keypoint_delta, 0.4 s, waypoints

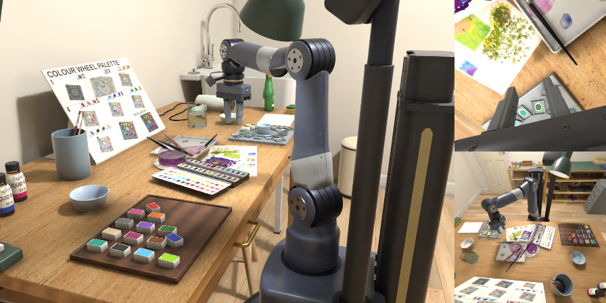R 19 320 1276, 0 100 1, -74 0 67, 37. Base. Camera 402, 0 32 95, 100 1 0

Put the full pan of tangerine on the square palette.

R444500366504501503497501495 B500500500
